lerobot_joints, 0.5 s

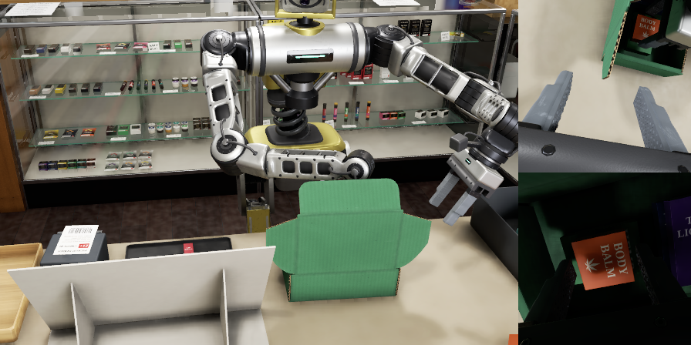R joints 56 3 -69 74 43 -92 65, 487 28 56, 18 -1 -98, -6 -100 0, 59. L joints 74 31 -55 60 92 -93 -66, 571 170 217, -2 -50 -87, -100 3 0, 60. Torso joints 445. Base. Camera 1477 -344 818, -87 14 -47, 15 99 0
{"right_j1.pos": 56.3, "right_j2.pos": 2.8, "right_j3.pos": -68.5, "right_j4.pos": 74.1, "right_j5.pos": 42.8, "right_j6.pos": -92.2, "right_j7.pos": 65.2, "right_grip.pos": 54, "left_j1.pos": 73.6, "left_j2.pos": 30.8, "left_j3.pos": -55.3, "left_j4.pos": 60.2, "left_j5.pos": 92.2, "left_j6.pos": -93.1, "left_j7.pos": -65.8, "left_grip.pos": 55, "t1.pos": 445.3, "forward.pos": 0.0, "left.pos": 0.0, "turn_left.pos": 0.0}

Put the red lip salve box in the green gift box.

{"right_j1.pos": 56.1, "right_j2.pos": 17.0, "right_j3.pos": -62.9, "right_j4.pos": 95.1, "right_j5.pos": 48.2, "right_j6.pos": -102.4, "right_j7.pos": 66.1, "right_grip.pos": 54, "left_j1.pos": 73.5, "left_j2.pos": 30.8, "left_j3.pos": -55.3, "left_j4.pos": 60.2, "left_j5.pos": 92.2, "left_j6.pos": -93.0, "left_j7.pos": -65.8, "left_grip.pos": 55, "t1.pos": 446.0, "forward.pos": -0.1, "left.pos": 0.0, "turn_left.pos": 0.0}
